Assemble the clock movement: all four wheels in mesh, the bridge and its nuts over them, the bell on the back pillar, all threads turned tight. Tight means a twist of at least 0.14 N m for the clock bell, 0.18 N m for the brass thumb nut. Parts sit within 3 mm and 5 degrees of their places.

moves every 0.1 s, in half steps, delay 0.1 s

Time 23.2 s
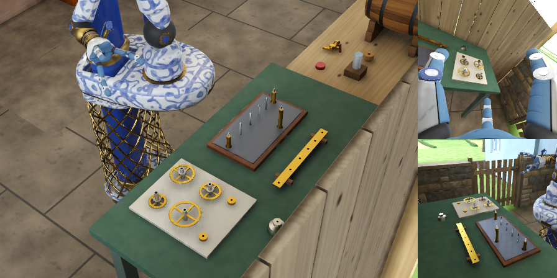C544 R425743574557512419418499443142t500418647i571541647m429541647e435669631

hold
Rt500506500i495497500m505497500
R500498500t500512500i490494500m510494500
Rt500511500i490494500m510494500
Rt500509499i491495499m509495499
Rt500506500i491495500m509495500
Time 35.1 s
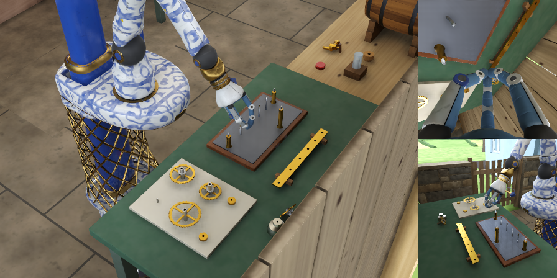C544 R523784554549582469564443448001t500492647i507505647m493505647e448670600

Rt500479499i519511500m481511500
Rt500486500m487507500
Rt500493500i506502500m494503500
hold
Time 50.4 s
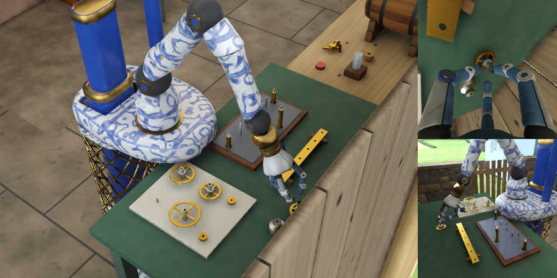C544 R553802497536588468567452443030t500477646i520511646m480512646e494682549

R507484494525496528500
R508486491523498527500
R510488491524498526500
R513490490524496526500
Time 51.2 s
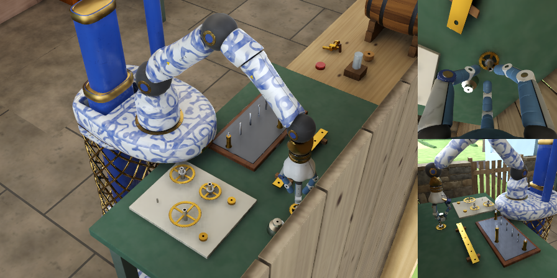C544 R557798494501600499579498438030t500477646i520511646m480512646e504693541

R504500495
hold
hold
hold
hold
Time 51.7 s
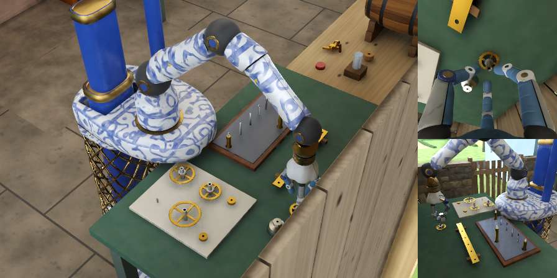C544 R558798494500600500579500439030t500477646i520511646m480512646e505694540

R500500500
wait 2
R502508496i499500500
R504516495t500504499i495497498m505497498
R504528495t500501500i499499500m501499500
R502536494t500502499i497498499m503498499
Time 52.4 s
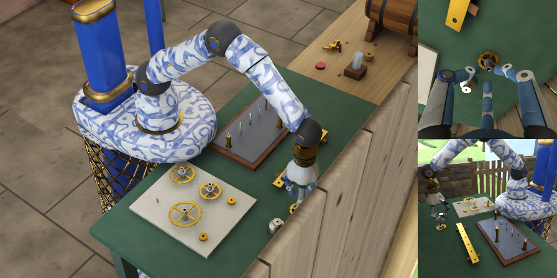C544 R558800493500600500579500439028t500478646i518511646m481511646e506695539

R502532496t500506498i492495497m508495497
R500524500t500501500i499500500m501500500
R499514502t500504499i495497498m505497498
R500506500t500497502i505503503m495503503
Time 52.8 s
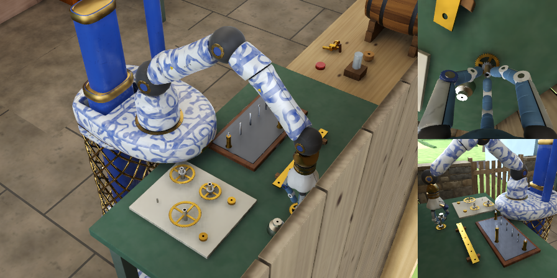C544 R558807492500600500579500439017t500482645i514508644m486508644e508699538

R500502500i505503502m496502502
hold
hold
hold
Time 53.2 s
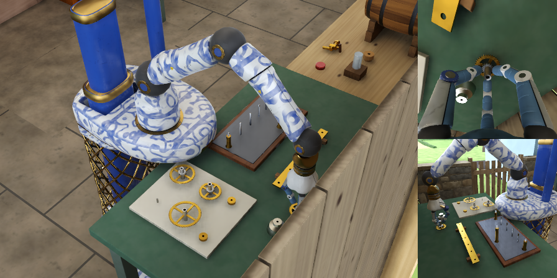C544 R558808492500600500579500439025t500479647i518510646m483510646e508699537

Rt500505500i496498500m504498500
hold
Rt500505500i496498500m504498500
Rt500505500i496497500m504497500
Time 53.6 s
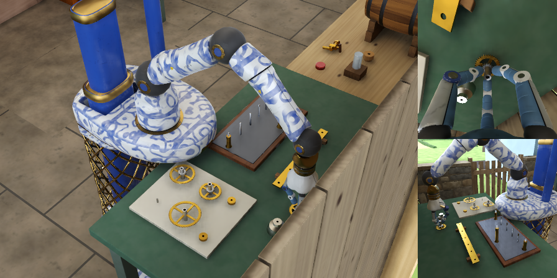C544 R558808492500600500579500439017t500484647i515509647m486508646e508699537

Rt500505500i496498500m504498500
Rt500505500i496497500m504497500
Rt500505500i495497500m504497500
Rt500503498i496498498m504498498
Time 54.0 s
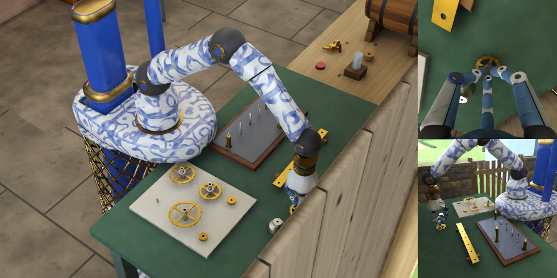C544 R558808492500600500579500439009t500489647i512507648m489506647e508699537

Rt500507496i491495494m509495494
Rt500510494i486492491m514492491
Rt500510494
Ri487493492
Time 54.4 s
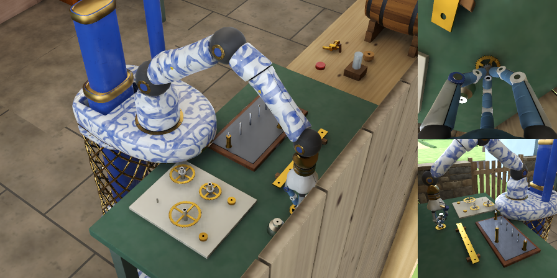C544 R558808492500600500579500439007t500490646i511506646m490506646e508699537

hold
hold
R500488500
R500476500
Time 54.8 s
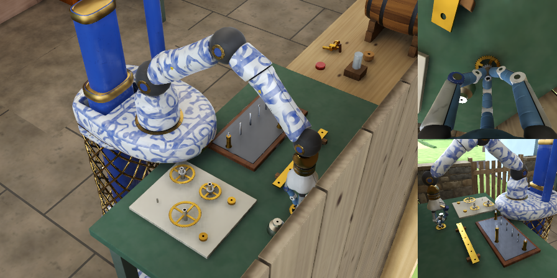C544 R558807492500600500579500439007t500490646i511506646m489506646e508699538

R500458500
R500446500
R500450500
R500464500
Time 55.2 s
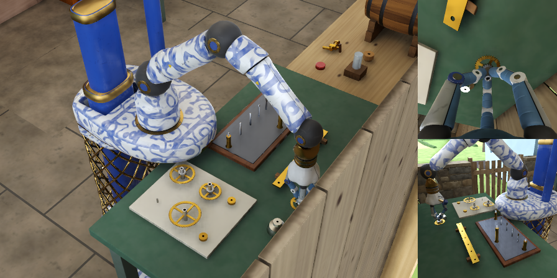C544 R558797492500600500579500439007t500490646i511506646m489506646e505695540

R500478500
R500488500
hold
hold
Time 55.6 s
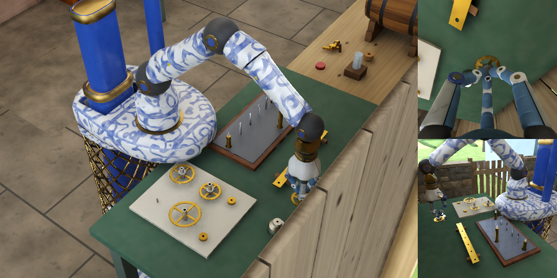C544 R558794492500600500579500439007t500490646i511506646m489506646e504693540

hold
B497501500
B490504500
B479509500
B469513500
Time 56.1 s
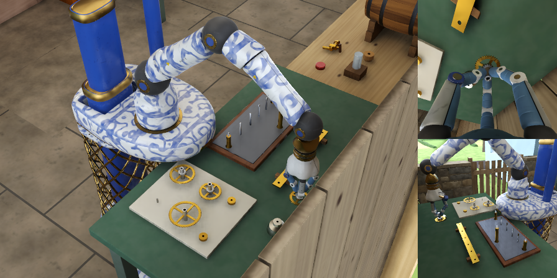C544 R556794496500600500579500439007t500490646i511506646m489506646e502694544

B461516500
B455519500
B453520500
B453520501
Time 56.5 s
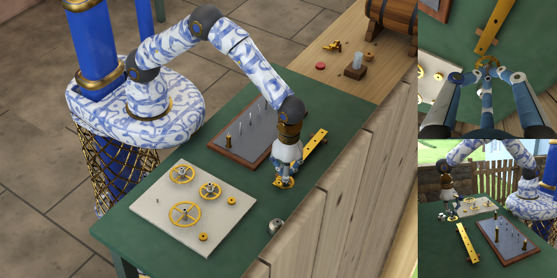C544 R546794514500600500579500439007t500490646i511506646m489506646e492693562

B456519501
B462516500
Rt500509496i487494493m514493491 B469513500
B478509500
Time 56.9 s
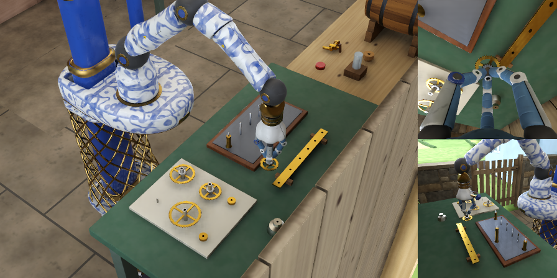C544 R537794531500600500579500439007t500490646i511506646m490506646e483693579

B490504500
R502502496
hold
hold
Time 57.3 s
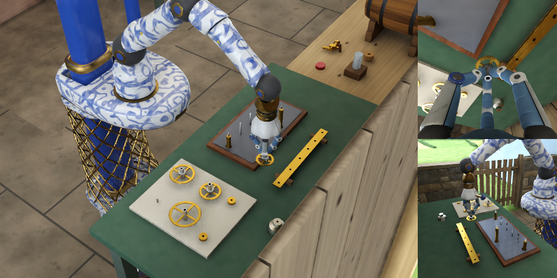C544 R536794533500600500579500439007t500489646i511506646m490506646e482694581

hold
hold
R500488500
R499474502
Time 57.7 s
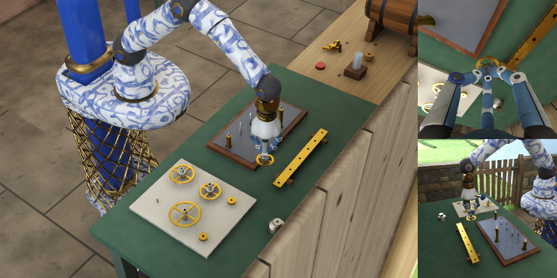C544 R536794533500600500579500439007t500489646i511506646m490506646e482694581

R500458509494500493500
R501446522487500484500
R503450554482500472500
R507462584477500462500
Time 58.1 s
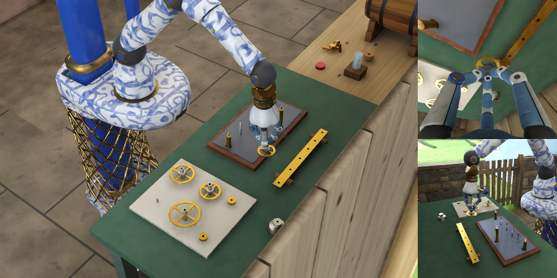C544 R537783538512599492578485439007t500489646i511506646m490506646e473683589

R508478602477498453500
R508490606480498450500
R507496605487498451500
R508496602494498458500
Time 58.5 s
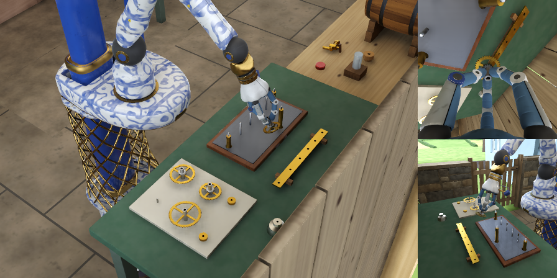C544 R539780558542588479569454444007t500489646i511506646m490506646e460673600

R510496598505496483500
R515496600517496507500
R521496603522496529500
R520496600525496543500
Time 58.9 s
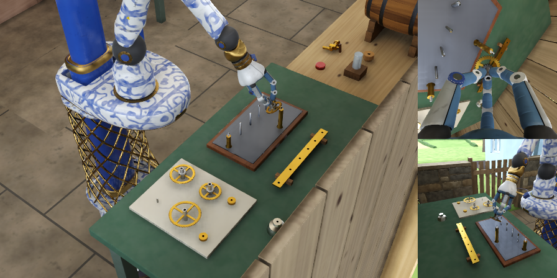C544 R543779583546588487568456442007t500489646i511506646m490506646e456671610

R518500593522498551500
R517508586516500553500
R514522567512500549500
R510532542507500540500
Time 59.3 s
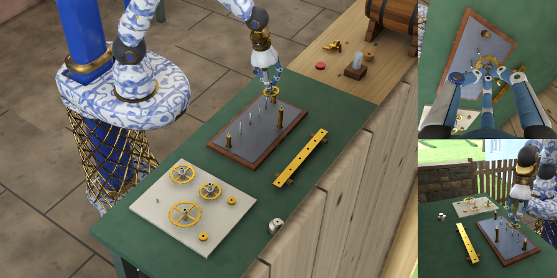C544 R545781601515599498578487439007t500489646i511506646m490506646e466675615

R505530518505500524500
R502520505
R500510500m513494493
R500504500
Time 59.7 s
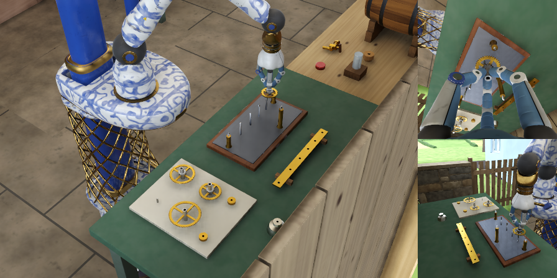C544 R545786604500600500579500439007t500489646i511506646m490506646e477681617

hold
hold
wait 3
R498500499
R494502498
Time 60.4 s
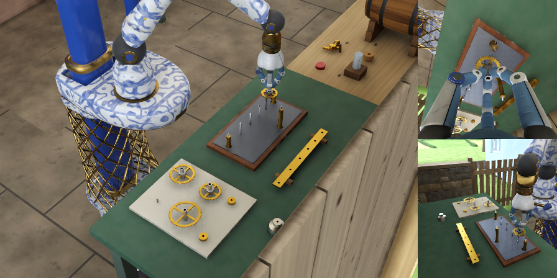C544 R545787604500600501579500439007t500490646i511506646m490506646e477681617

R493502497
R493502497
R493502497
R493504497
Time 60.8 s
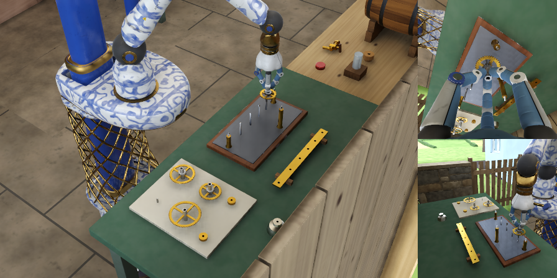C544 R544787604500600501579500439007t500490646i511506646m490506646e476681616

R494506498
R496508500
R497508501
R500510500
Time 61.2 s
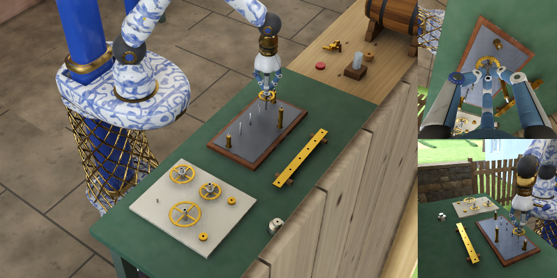C544 R543789604500600501579500439007t500490646i511506646m490506646e476681616

R500510500
R500510500
R500508500
R500510500
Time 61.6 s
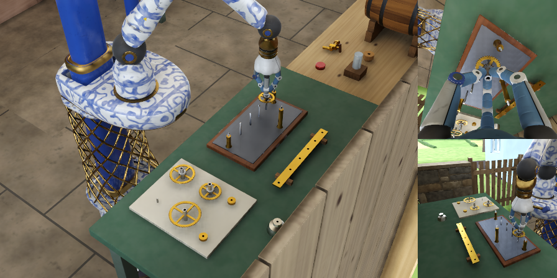C544 R543791604500600501579500439007t500490646i511506646m490506646e478682616

R500510500
R500510500
R498510499
R498510499
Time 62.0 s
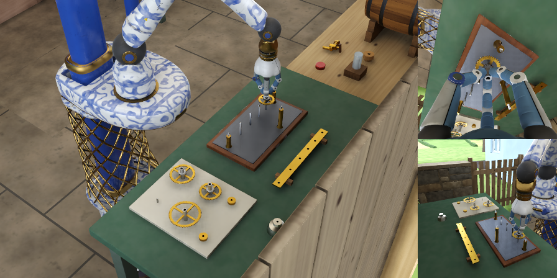C544 R543794604500600500579500439007t500490646i511506646m490506646e479682616

R500510500
R500510500
R500510500
R500510500
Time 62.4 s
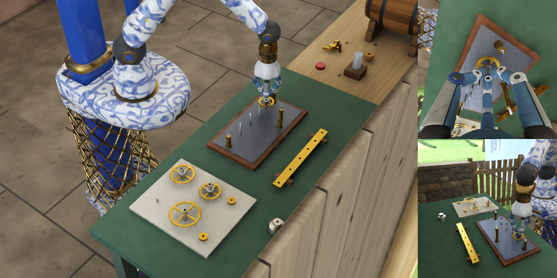C544 R543796604500600500579500439007t500490646i511506646m490506646e480683616

R500510500
R499510502
R499510502
R500508500
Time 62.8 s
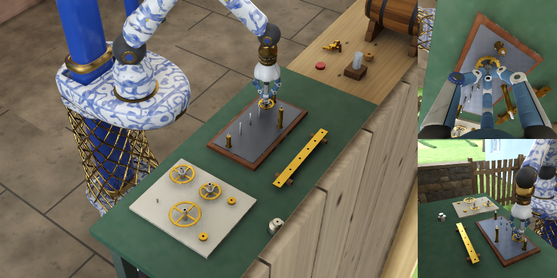C544 R543798604500600500579500439007t500490646i510506646m490506646e481684616

R500508500t499509495i488492492m514494492
R500510500
R500510500
R500510500
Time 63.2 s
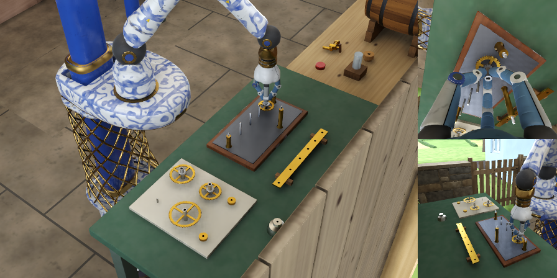C544 R543801604500600500579500439007t500490646i511506646m490506646e482685616

R500510500
R500510500
R500508500t499509495i487494493m513493492
hold
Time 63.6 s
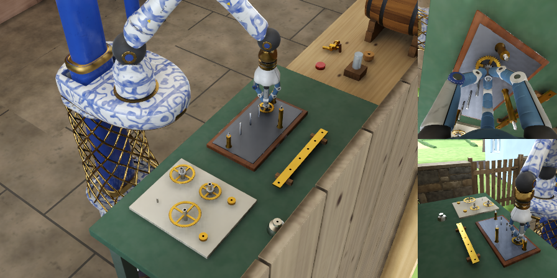C544 R543803604500600500579500439007t500490646i511506646m490507646e483686616

hold
hold
R498498499t500504498i493497497m507496497
R498496499t500500501i500499500m501500500
R500494500t500499500i501500500m499500500
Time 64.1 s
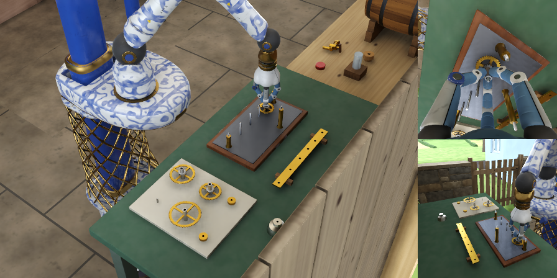C544 R543803604500600500579500439009t500489647i512506647m489507647e483686616

R500492500t500499499i501501499m499501499
R500484500t500498499i501501499m498501499
R498474499498500499500t500497500i502501500m498501500
R495460491498500495500t500491500i507504500m493504500
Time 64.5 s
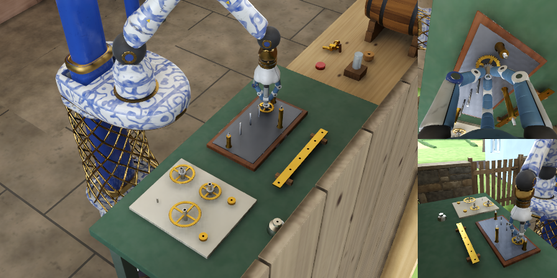C544 R543800603500600500579500439012t500487646i513507646m488508646e482685616

R492450479498500488500t500491500
R481456448495500481500
R472470420492500473500m497501501
R464484408489500469500
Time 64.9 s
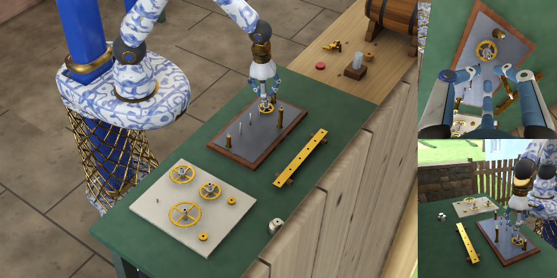C544 R540791593515599497578486439028t500478646i520511646m481511646e470677612

R462494407486502468500
R459498408481502468500
R458498410479502469500
R459498414477502473500
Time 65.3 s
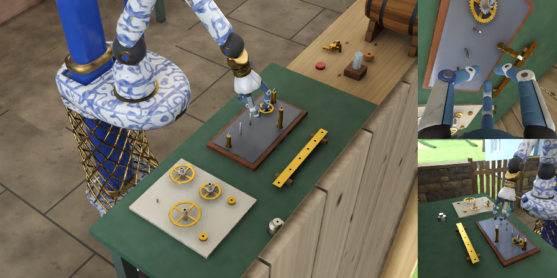C544 R533790575536592487572464441029t500478646i520511646m480511647e461673607

R458500416475504476500
R456498415475504483500
R453498412476506490500
R452498414486506503500
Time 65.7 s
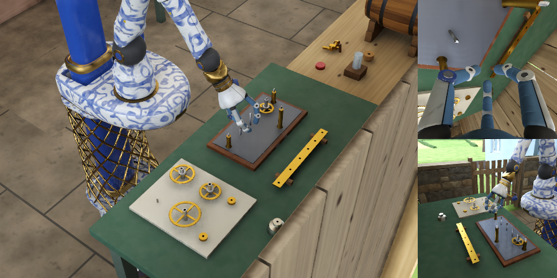C544 R523789553549581468563441449029t500478646i520511646m480511647e451671596

R451498411498504521500
R450498410506504531500
R449498412513504534500
R447496411518504534500
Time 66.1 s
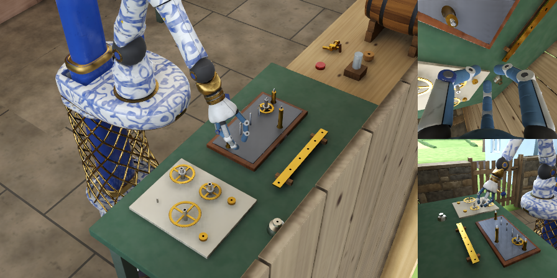C544 R511789534532590470572456446029t500477646i520511646m480511647e452672592

R444496413521504533500
R445500417522502529500
R445506421526502526500
R453516434525502524500
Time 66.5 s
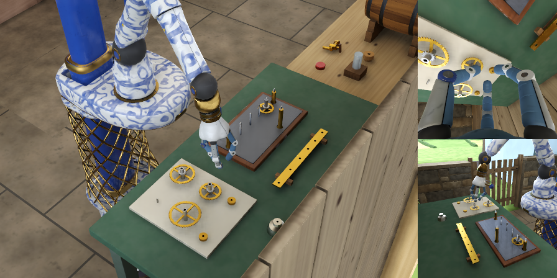C544 R500789518513598484577479440029t500477646i520511646m480511647e455676583

R466524453524502519500
R481524474518500514500
R491520490510500507500
R498512499
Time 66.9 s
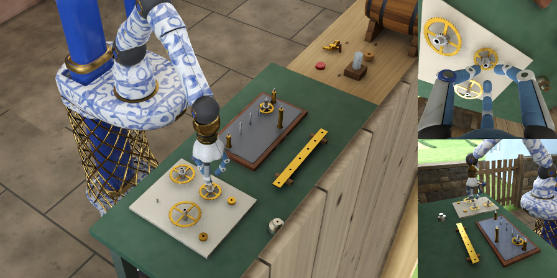C544 R493794510500600500578500438029t500477646i520511646m480511647e460686569

hold
hold
hold
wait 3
R500508500t500499500m502499499
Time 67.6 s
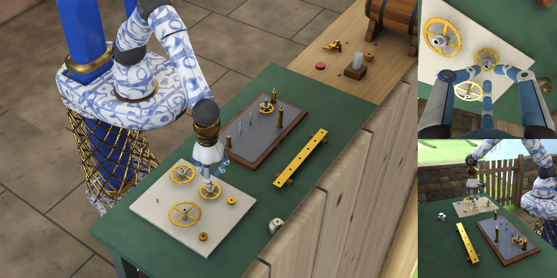C544 R493795510500600500578500438029t500477646i520511646m480511647e460686569

R498518499t500503499i495498498m506497497
R496530500t500501501i499500501m501499500
R497536501t500502499i497499499m503498499
R497534501t500505498i493496497m507496497
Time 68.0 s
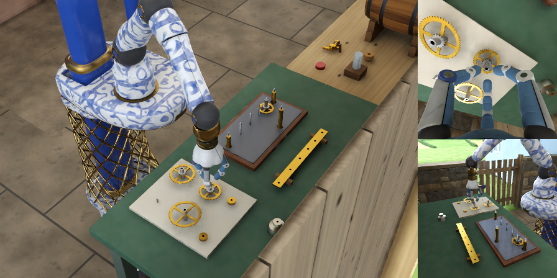C544 R493798510500600500578500438024t500479646i518510646m483510645e461688567

R500524500t500500501i500500501m499501501
R500514500
R500506500i504502502
Rt500499500
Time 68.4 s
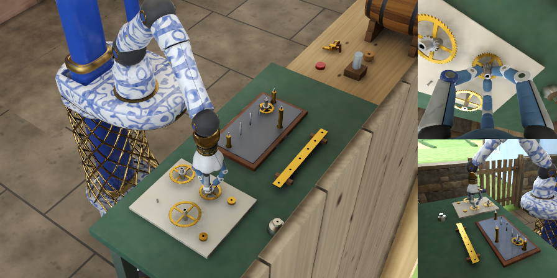C544 R493804510500600500578500438024t500479647i517510647m483510646e462690565

hold
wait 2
Rt500503500i498499500m502498500
Rt500505500i496498500m504497500
Rt500505500i496498500m505497500
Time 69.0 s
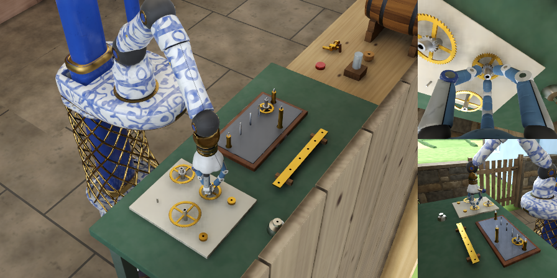C544 R493804510500600500578500438021t500481647i517510647m484509647e462690565

Rt500505500i496497500m505498500
Rt500505500i496497500m505497500
Rt500505500i495497500m505497500
Rt500505500i495498500m505497500
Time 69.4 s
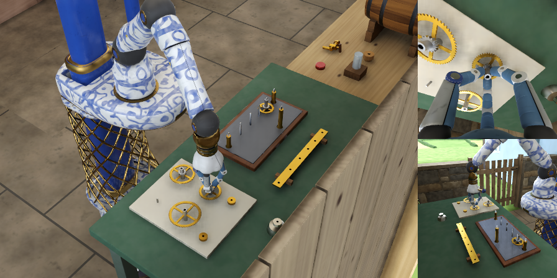C544 R493804510500600500578500438010t500487647i512507647m489506647e462690565

Rt500502499i497499498m503498498
Rt500505497i492496495m508495495
Rt500509494i488493492m513493491
Rt500511494i486492492m515492491
